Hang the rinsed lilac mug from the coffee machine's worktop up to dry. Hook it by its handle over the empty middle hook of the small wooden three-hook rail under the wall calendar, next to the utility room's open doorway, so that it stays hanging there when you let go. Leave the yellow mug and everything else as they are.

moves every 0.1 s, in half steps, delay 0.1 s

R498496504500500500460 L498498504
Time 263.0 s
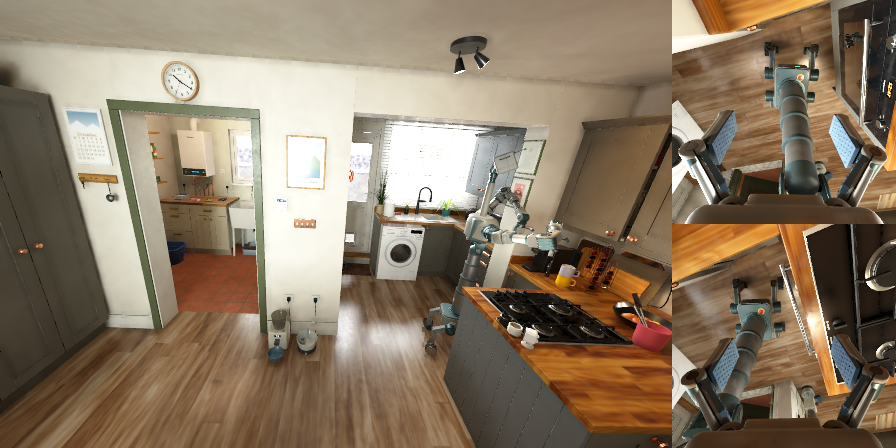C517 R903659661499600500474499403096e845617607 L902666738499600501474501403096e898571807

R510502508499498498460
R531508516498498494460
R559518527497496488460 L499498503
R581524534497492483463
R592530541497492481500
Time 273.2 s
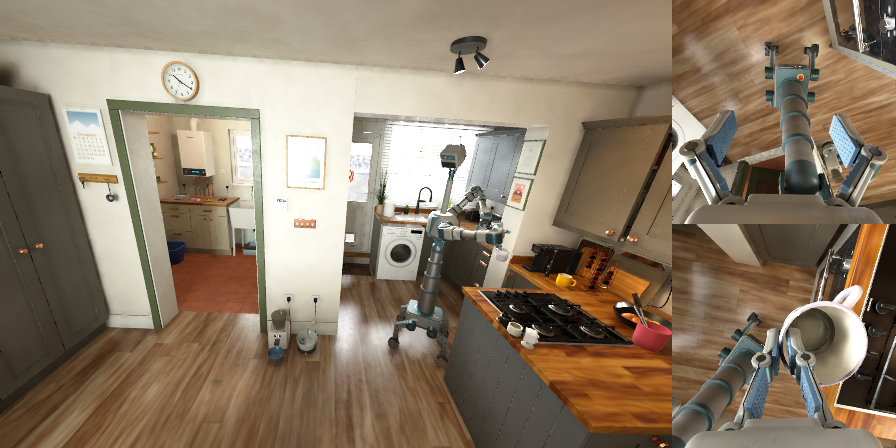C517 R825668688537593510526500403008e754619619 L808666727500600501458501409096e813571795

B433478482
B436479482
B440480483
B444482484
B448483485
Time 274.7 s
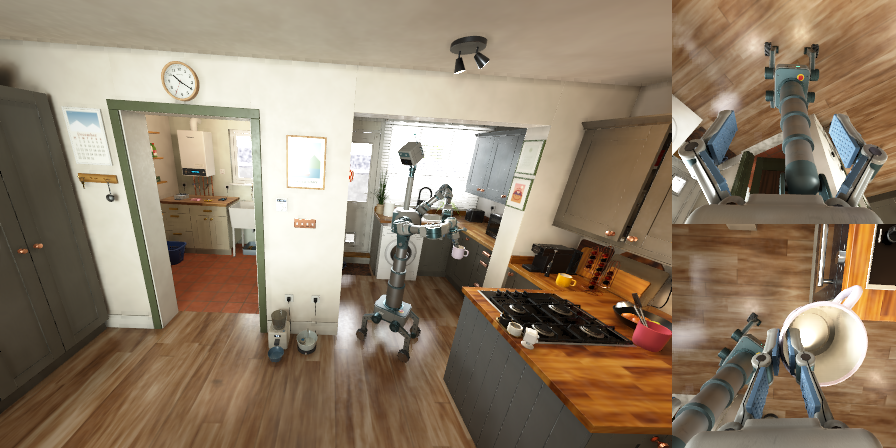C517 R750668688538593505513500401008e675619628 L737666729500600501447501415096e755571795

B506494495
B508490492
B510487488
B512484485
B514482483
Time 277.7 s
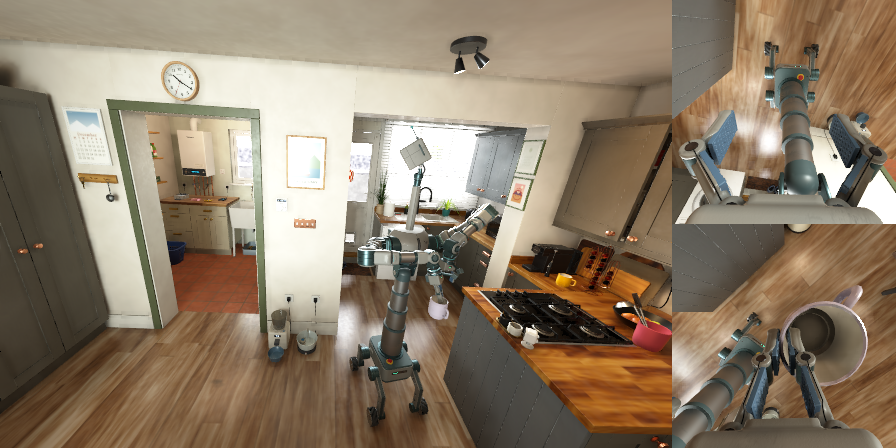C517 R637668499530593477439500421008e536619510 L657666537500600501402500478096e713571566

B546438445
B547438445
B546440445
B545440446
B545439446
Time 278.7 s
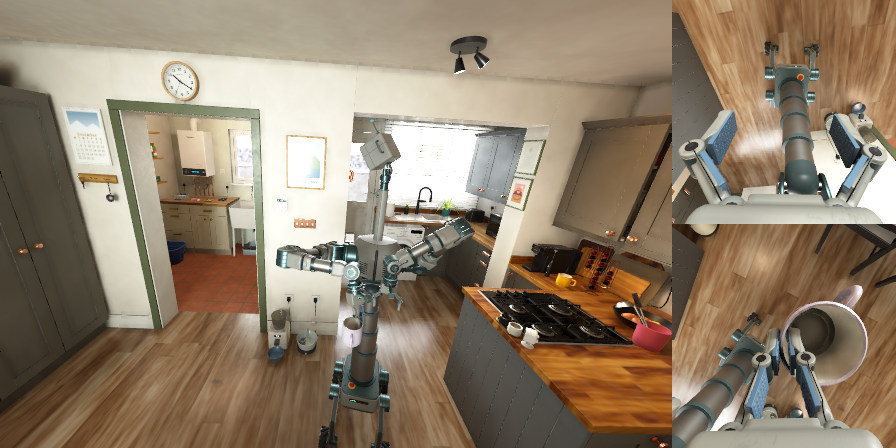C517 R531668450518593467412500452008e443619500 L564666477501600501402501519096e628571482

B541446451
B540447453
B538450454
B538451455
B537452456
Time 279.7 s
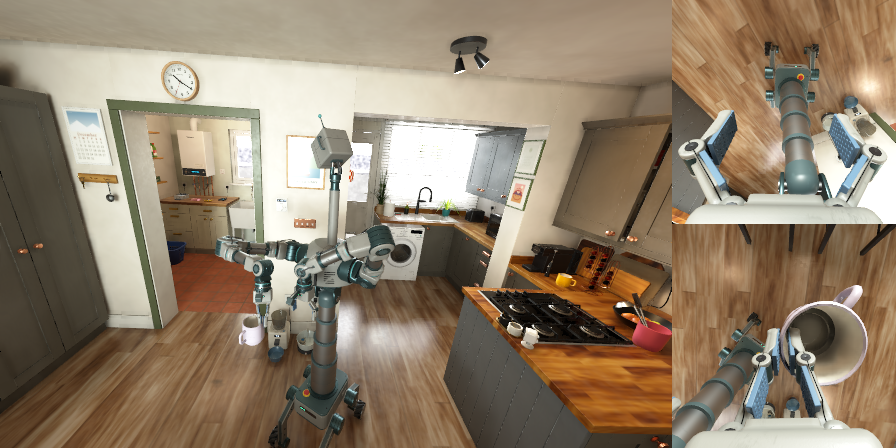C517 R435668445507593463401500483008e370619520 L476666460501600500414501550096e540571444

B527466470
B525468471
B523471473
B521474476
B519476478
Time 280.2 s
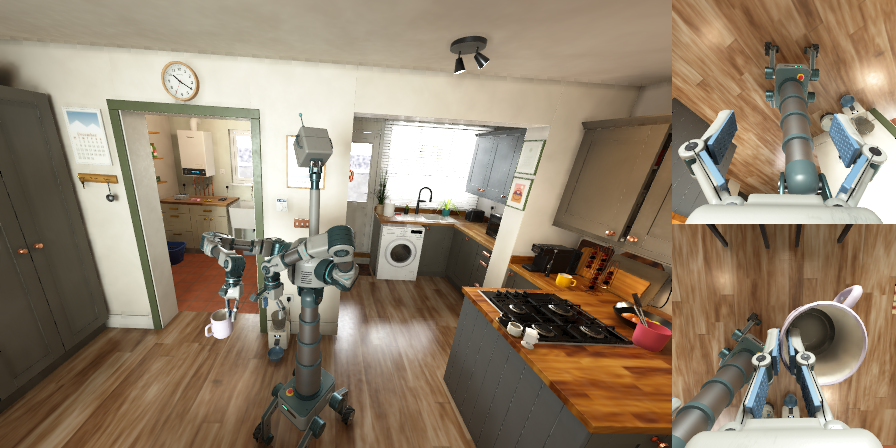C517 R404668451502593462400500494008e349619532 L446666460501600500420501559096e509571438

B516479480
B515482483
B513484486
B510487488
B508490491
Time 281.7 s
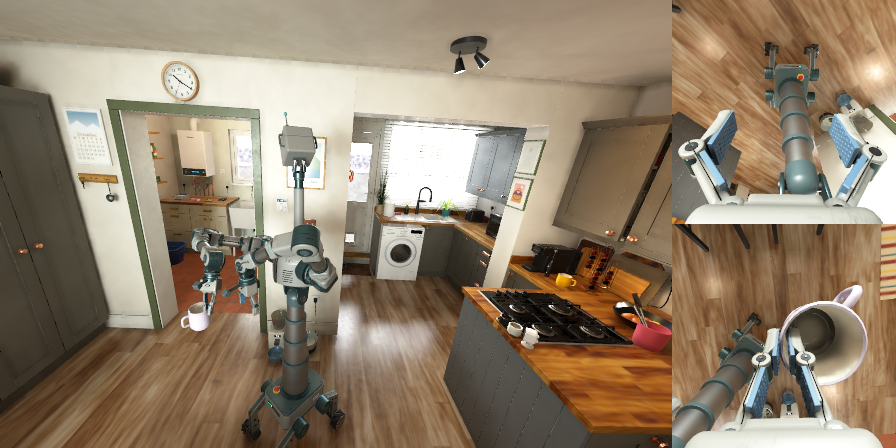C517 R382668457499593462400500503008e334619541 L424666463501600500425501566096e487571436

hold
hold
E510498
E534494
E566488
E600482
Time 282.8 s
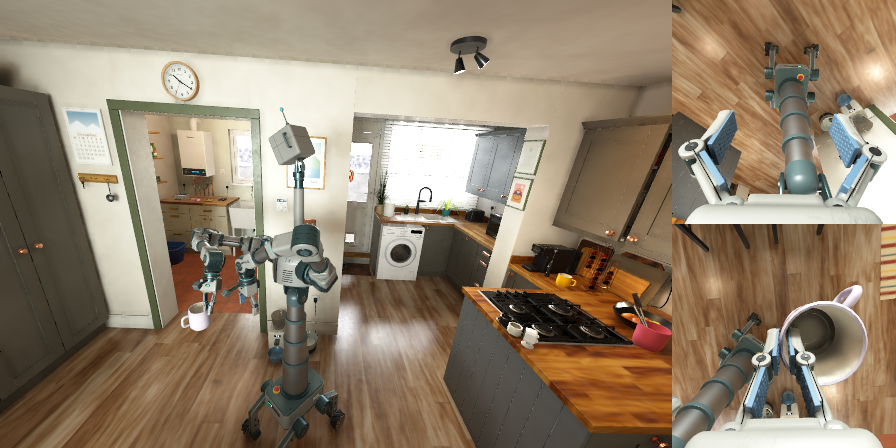C517 R382668457499593462400500503008e334619541 L424666463501600500425501566096e487571436

E583485
hold
hold
hold
hold
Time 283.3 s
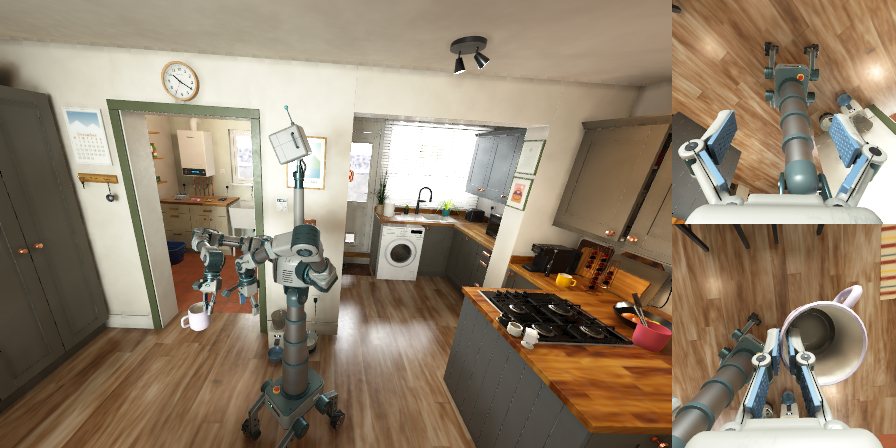C517 R382668457499593462400500503008e334619541 L424666463501600500425501566096e487571436

hold
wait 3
B502499499
B505498497
B509496495
B512495494
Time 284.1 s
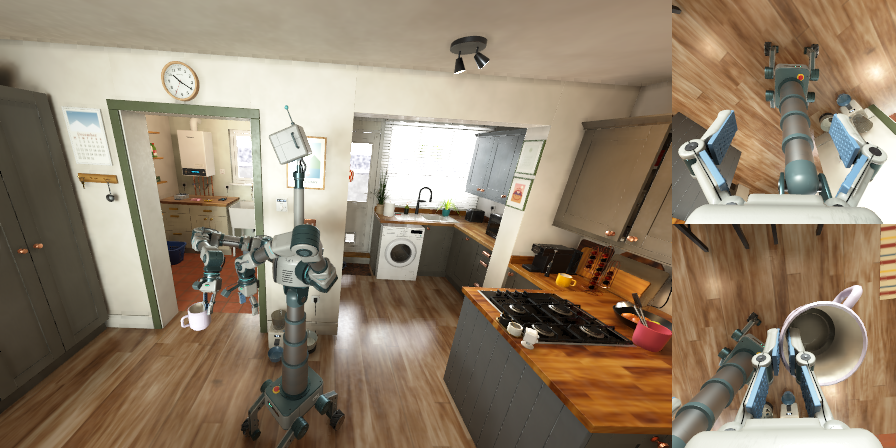C517 R380668457499593462400500503008e332619541 L423666463501600500425501566096e485571434

B516493492
B519492490
B522491489
B525489488
B529488485
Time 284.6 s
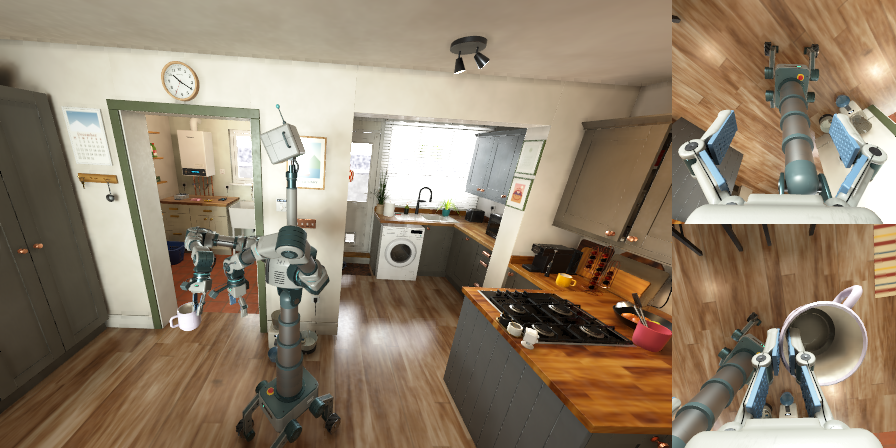C517 R368668455497593462400500507008e322619541 L411666459501600500428501569096e470571429

B532487484
B535485482
B537484481
B540482479
B543481478
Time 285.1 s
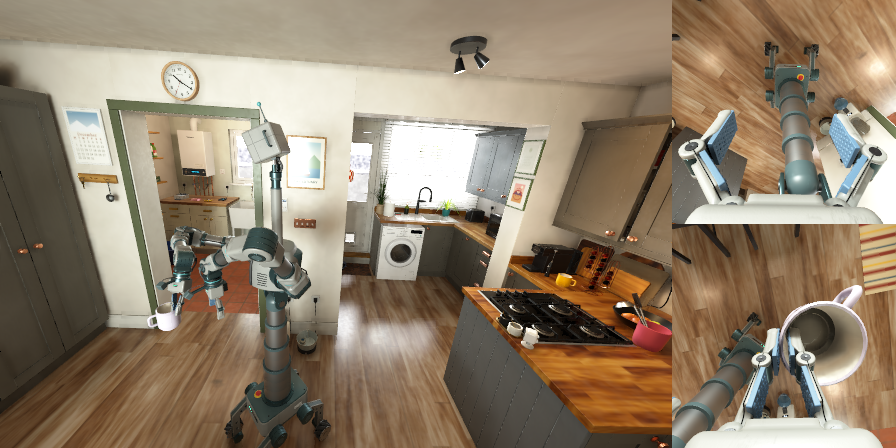C517 R345668453495593463401500513008e304619542 L388666454501600500432500574096e444571420

B545480477
B547479475
B549478474
B553477473
B554476472
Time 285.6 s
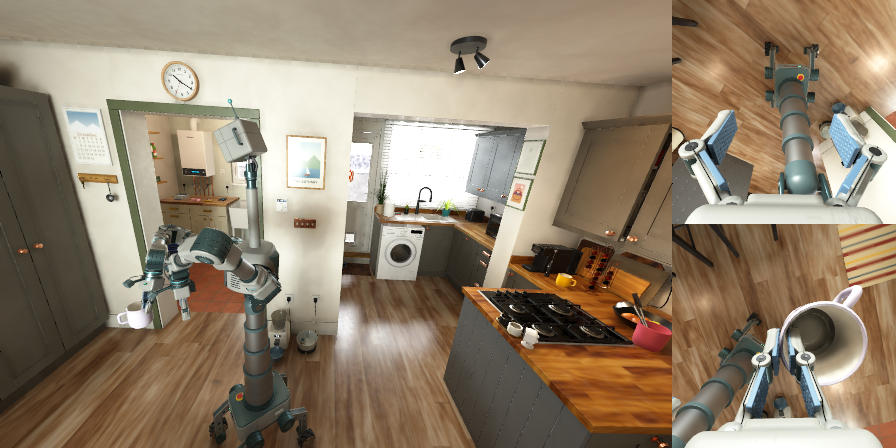C517 R313668453491593463403500523008e280619546 L355666451501600500439500580096e407571411

B557475470
B558474470
B560474469
B562472468
B564471467
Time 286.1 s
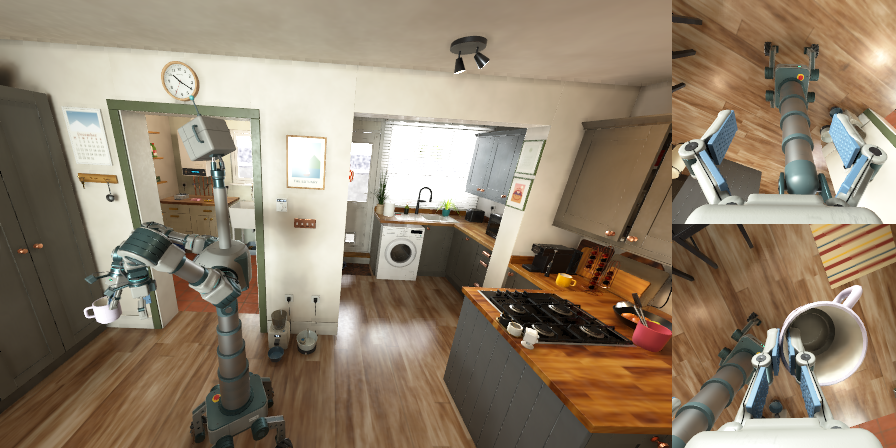C517 R273668457487593464406500534008e250619553 L315666450501600500449501586096e361571404

B565471466
B567470465
B567470465
B567469465
B568469465
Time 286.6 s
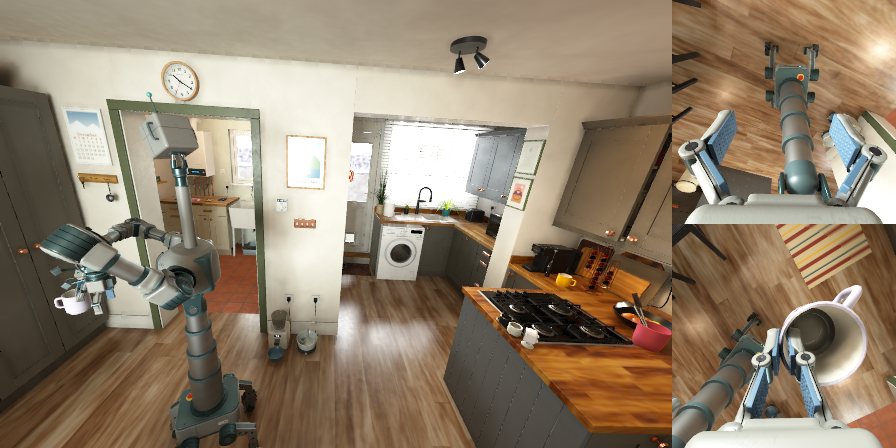C517 R228668467483593466411500545008e219619566 L269666454501600500460501592096e309571404

B569469464
B570469464
B570468463
B569469464
B570469464
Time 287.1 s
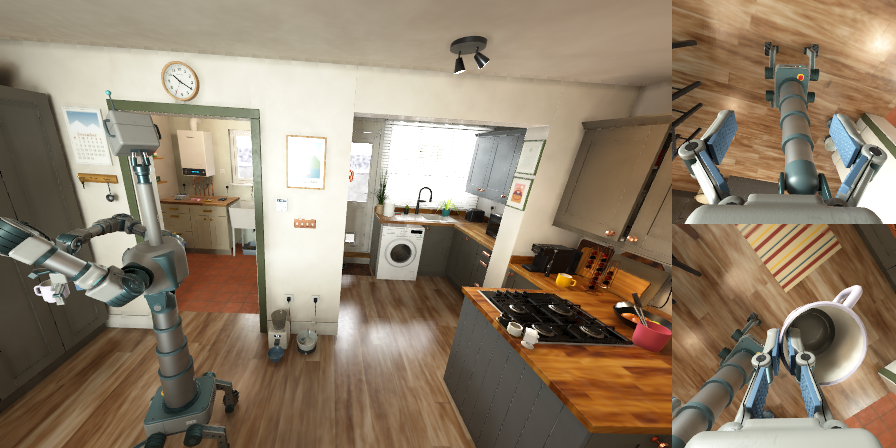C517 R184668484479593469418500557008e188619583 L222666466501600500473500596096e255571410

B571468463
B568469464
B569469464
B568469465
B567469465
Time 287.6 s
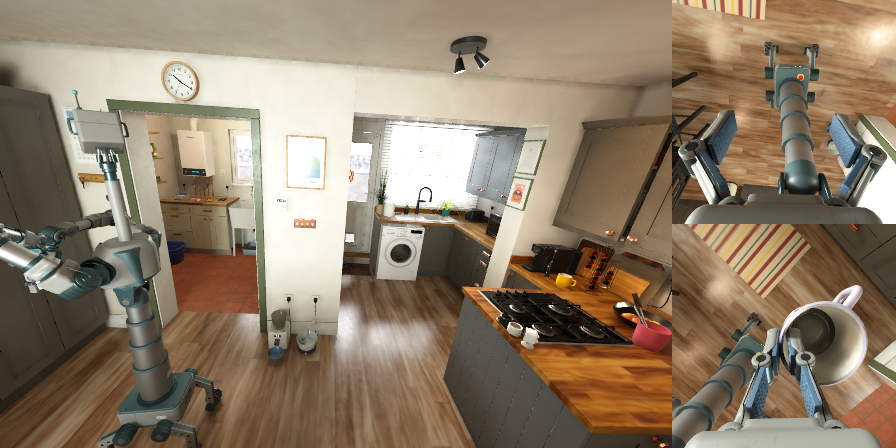C517 R142668507474593472427500568008e159619605 L178666484501600500487501599096e202571424

B565471466
B565471466
B564472467
B562472468
B560473469
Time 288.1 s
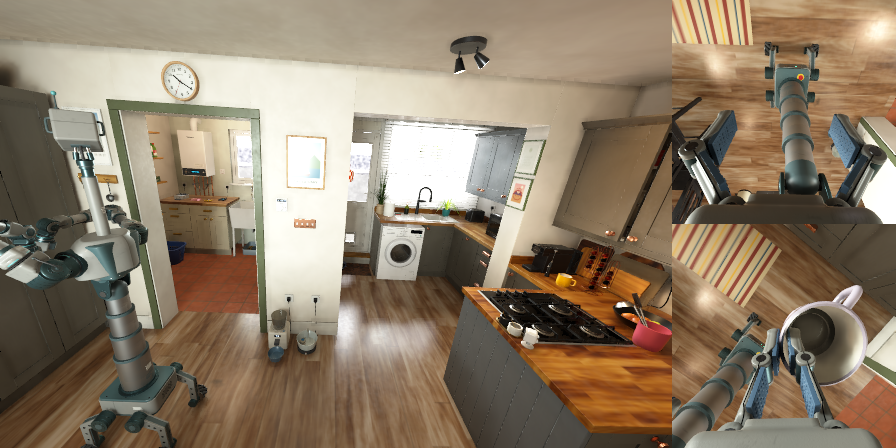C517 R105668534471593476436500577008e135619627 L138666506501600499500501600096e155571443

B559474469
B558475470
B556475471
B553476472
B550478474
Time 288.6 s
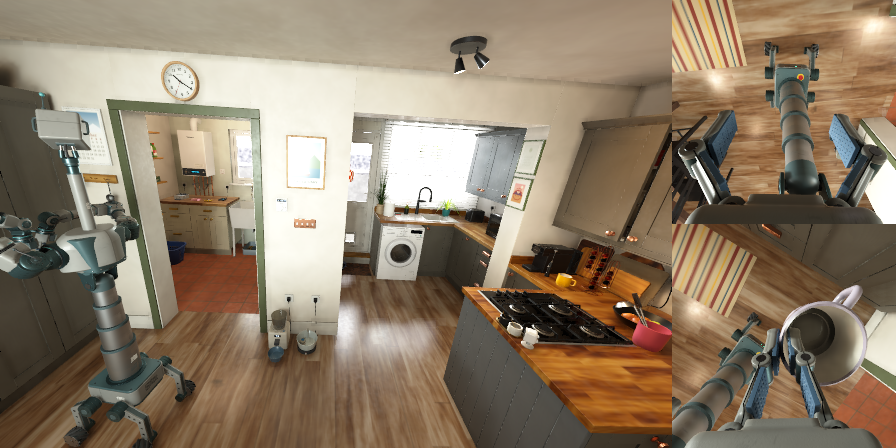C517 R076668561469593479445500583008e117619650 L106666529501600499511501599096e116571464

B549479475
B546480477
B544481477
B541482479
B538483480
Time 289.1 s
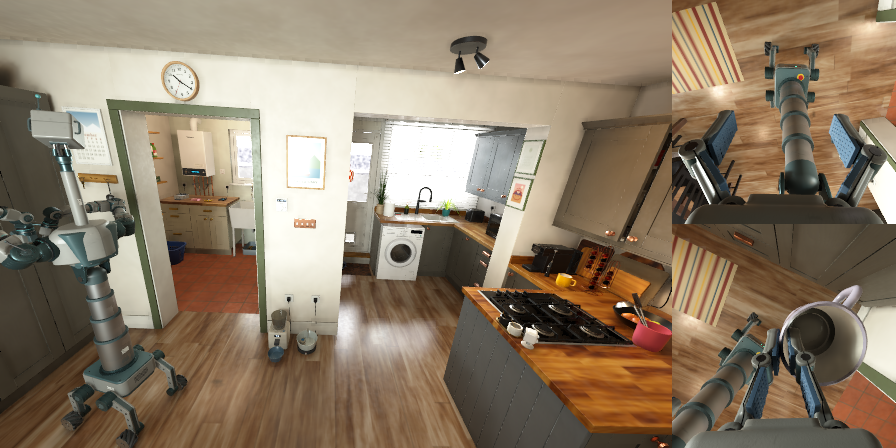C517 R055668585467593482453500588008e104619670 L082666551501600499520501598096e087571484

B535485482
B532486483
B529488485
B526489487
B523490488
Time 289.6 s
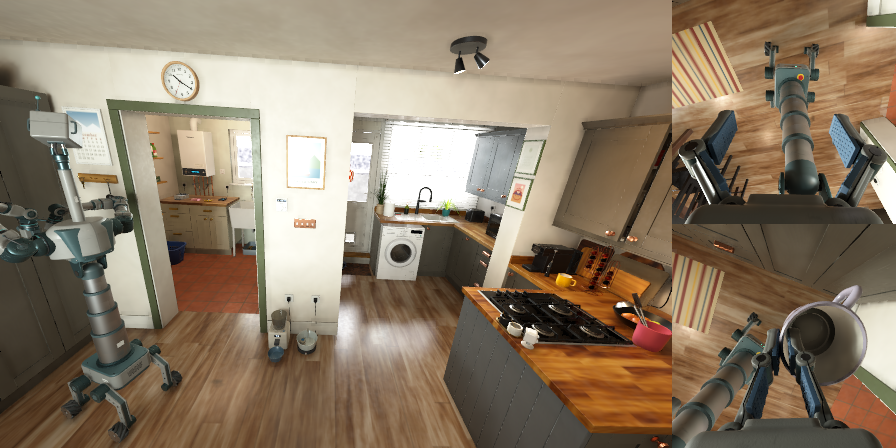C517 R042668603466593484459500591008e096619684 L066666568501600499526501596096e068571500

B519491490
B516493492
B513495493
B510496495
B506497497
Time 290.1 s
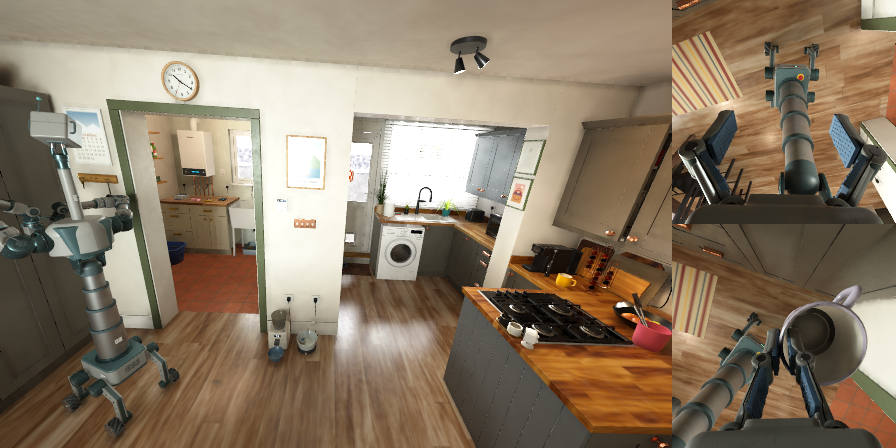C517 R036668613465593485462500592008e093619691 L059666577501600499529501596096e059571508

B503499498
hold
hold
hold
hold
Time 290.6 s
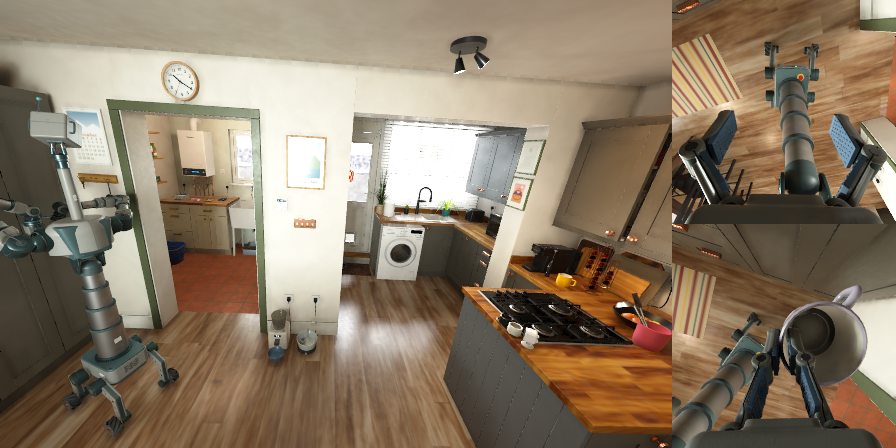C517 R035668614465593486462500593008e093619691 L058666577501600499530501595096e058571508

hold
R495484507500502506500
R489470515499506513500
R482450527498510521500
R476436538498512527500
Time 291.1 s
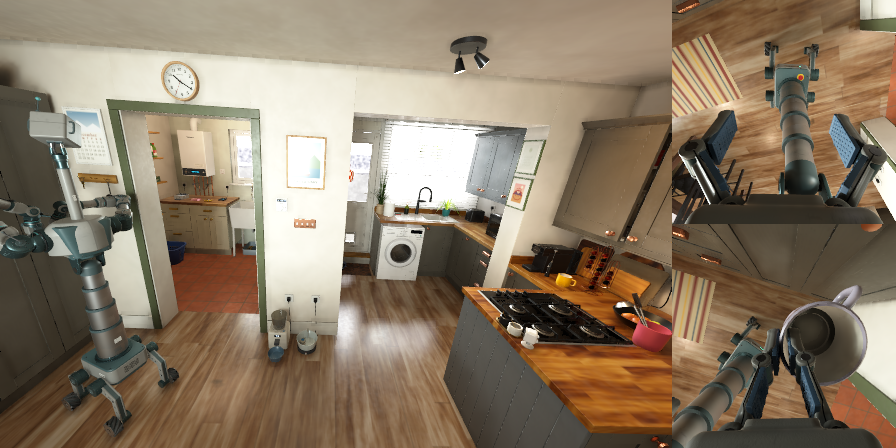C517 R033664616459590486465499594008e096618694 L058666577501600499530501595096e058571509

R473426545497514529500
R474422548496516531500
R476420548495516533500
R478416549495516533500
R481416551496516531500e540490519
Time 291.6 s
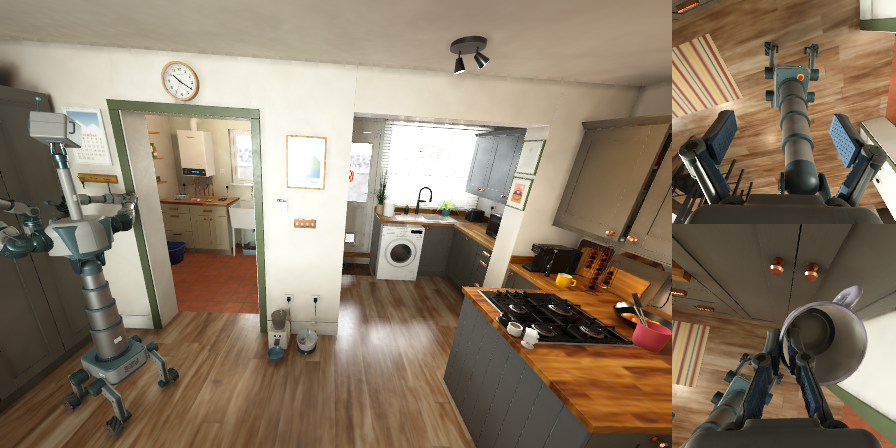C517 R025645629434574489479495598008e107616700 L058666578501600499530501595096e058571509

R485414552497516533500e542492519
R489412554497516533500e540496519
R491412555495516533500e537498515
R495412554495516533500
R499410554497516533500
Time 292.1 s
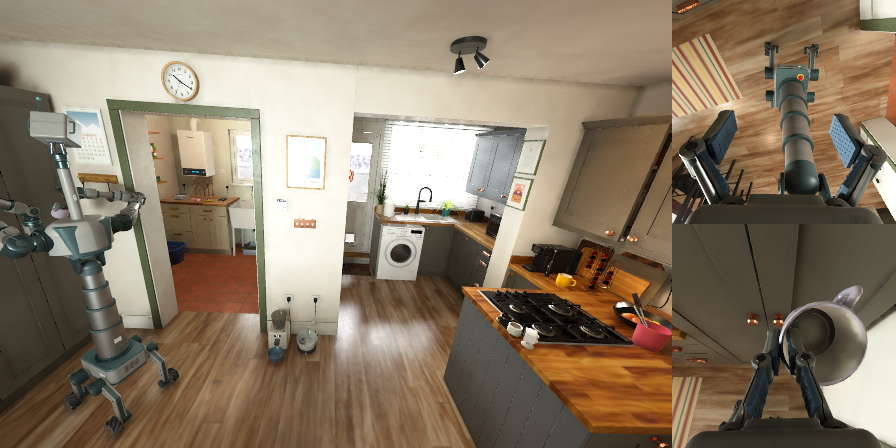C517 R021622644414551498495496600008e118614705 L058666578501600499530501595096e058571509

R504410554497516533500
R508410555495516533500
R511410557495516533500
R514410555497516533500
R518412555497516533500
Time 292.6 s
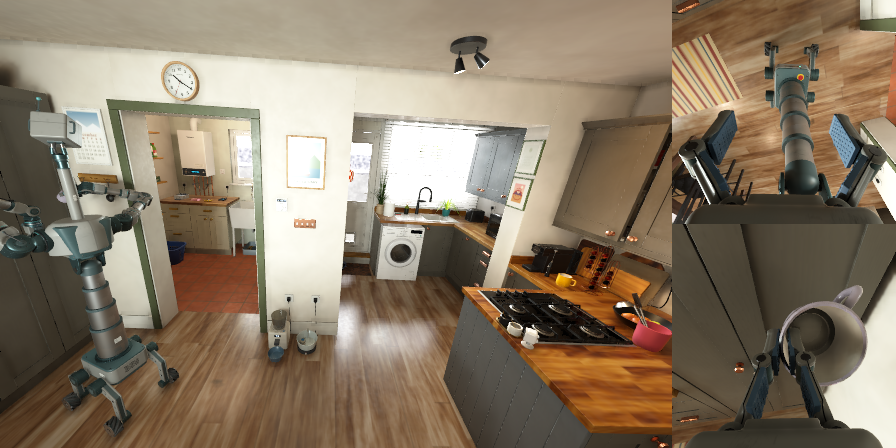C517 R022599660403524510510501599008e127616708 L058666578501600499530501595096e058571508

R520412556496514531500
R516420561497514529500e527504507
R511432563497514529500e524504505
R499450565498512525500
R489468565499508517500
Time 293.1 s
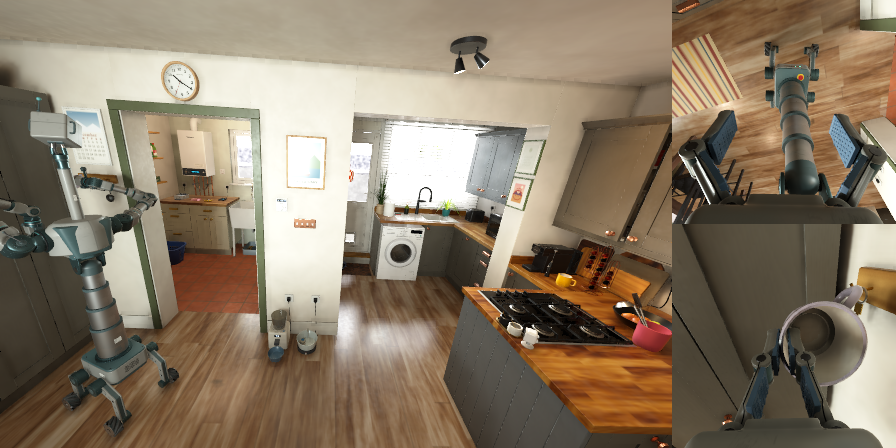C517 R025579678402498522522510597008e134617710 L058666578501600499530501595096e058571508

R485482552499506513500
R492486536499504508500
R498490514500502504500
hold
hold
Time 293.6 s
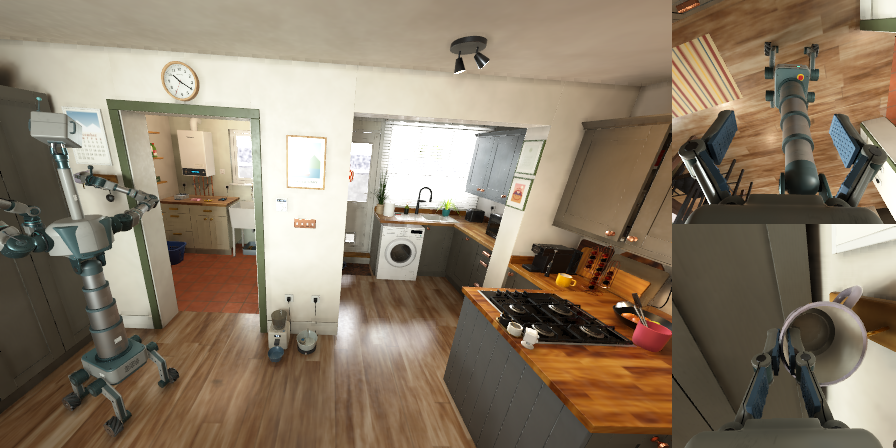C517 R022576689404490526524513596008e135619710 L058666578501600499530501595096e058571508

hold
hold
hold
R502494494
hold
R503494493
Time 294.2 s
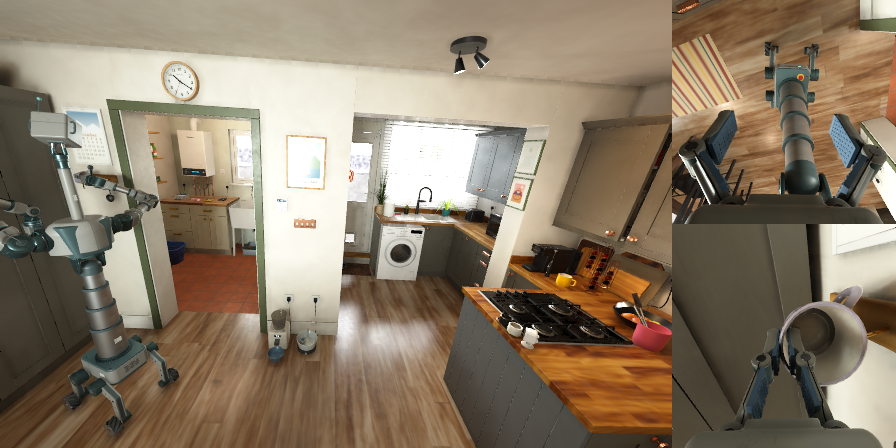C517 R022576688404490526524513596008e134619710 L058666578501600499530501595096e058571508

R502494494
hold
hold
R498506499498502504500
R492516503
R491524511498502504500
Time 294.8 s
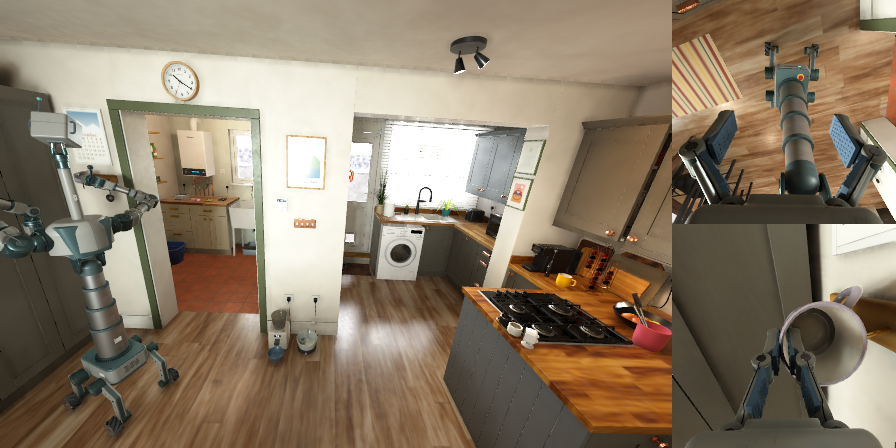C517 R022577689404490527525514596008e134620711 L058666578501600499530501595096e058571508

R494526519497502503500
R497526523
R502524522502500501500
R502526520508500497500
R505524515513500495500
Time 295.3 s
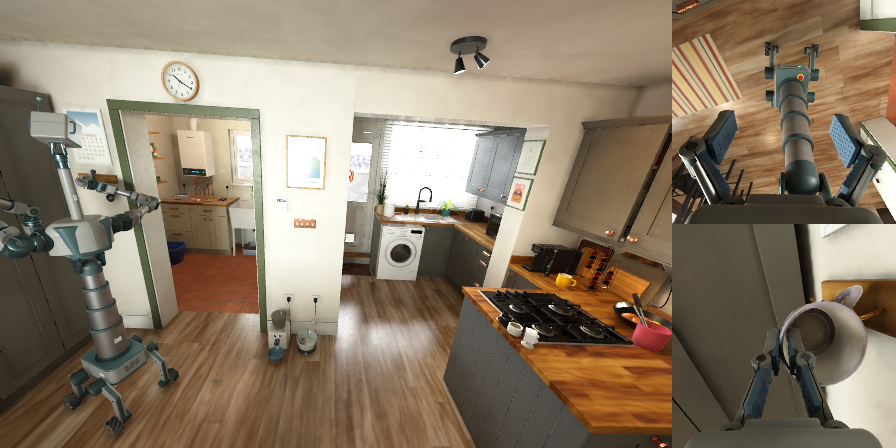C517 R020585695404489527526515595008e137625712 L058666578501600499530501595096e058571508

R505522513519500491500
R507520509524496488500
R509518510527494487500
R512516513528494485500
R512514513529496486500
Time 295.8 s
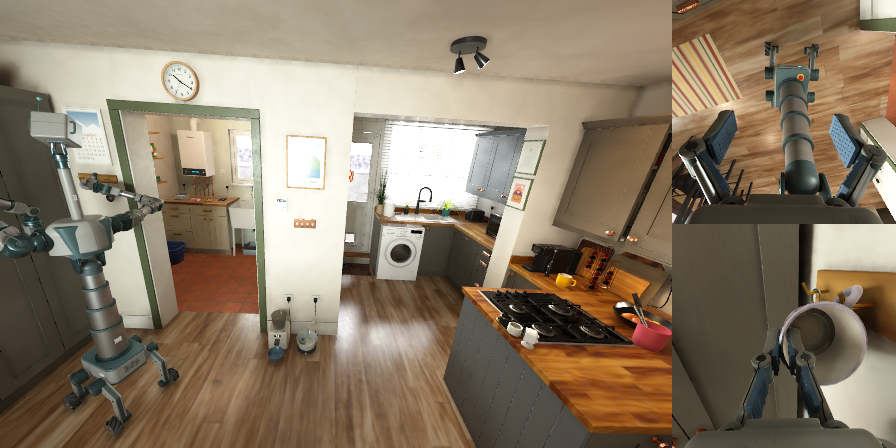C517 R021593699403494523523494597008e144627713 L058666578501600499530501595096e058571508

R512510513529496488500
R510510513527494487500
R508508512526494489500
R506508511523496490500
R505506509520498493500
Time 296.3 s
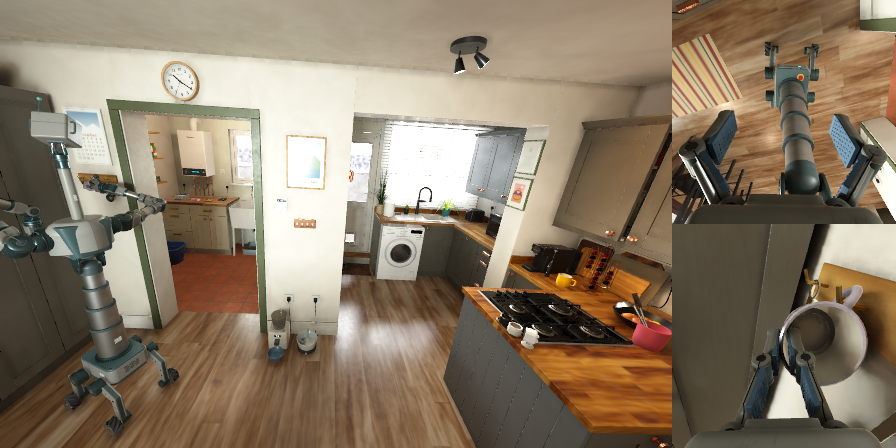C517 R023597704401501517516468593008e148627713 L058666578501600499530501595096e058571508

R505502504515498495500
R504500502510498496500
hold
hold
hold
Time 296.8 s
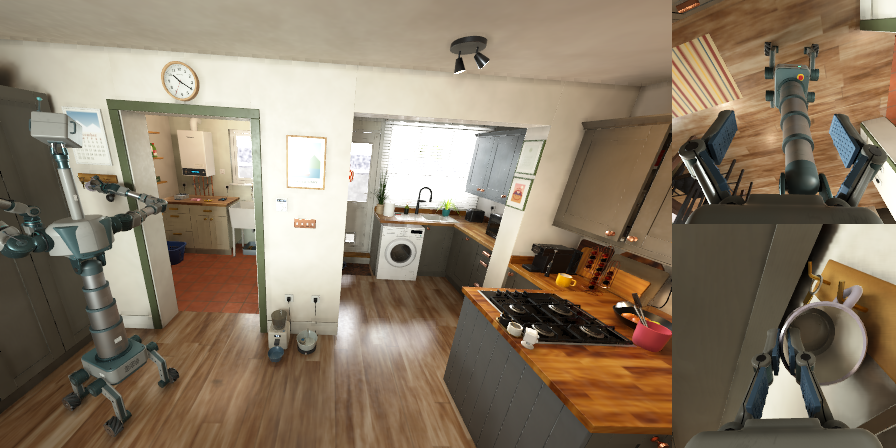C517 R024598706401504515512459590008e149627713 L058666578501600499530501595096e058571508

hold
R502498494
R500500496
R500500496
R500498496
R500500496
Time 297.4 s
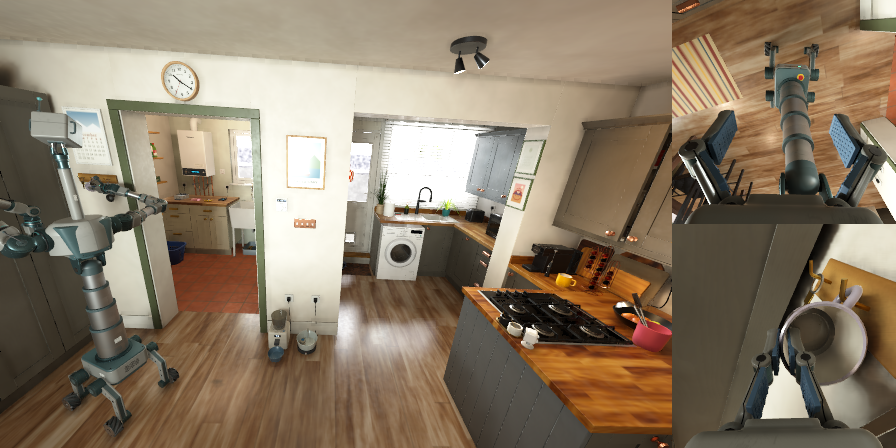C517 R023599706401504515513459590008e149628713 L058666578501600499530501595096e058571508

hold
R502500496
R502500496
R500500496
R502494494
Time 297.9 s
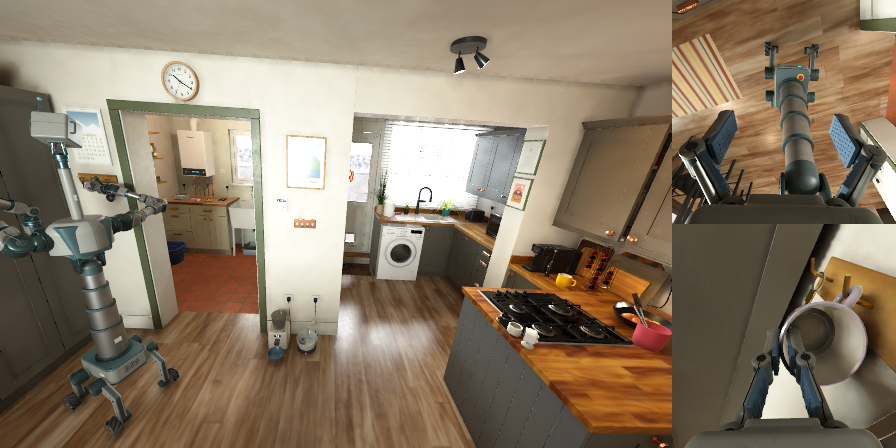C517 R023600706401503515513458590008e149628713 L058666578501600499530501595096e058571508

R504494495
hold
hold
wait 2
R502496496500500500524
hold
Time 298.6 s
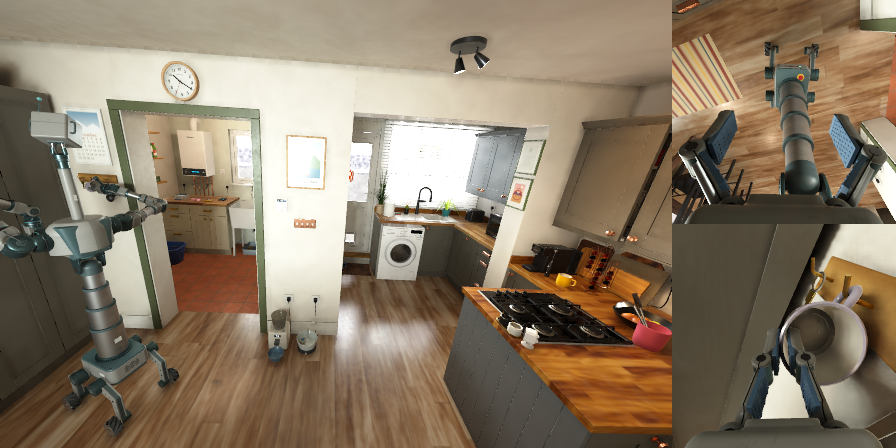C517 R023600706401504515512458590008e149628713 L058666578501600499530501595096e058571508

hold
hold
hold
hold
R511496494
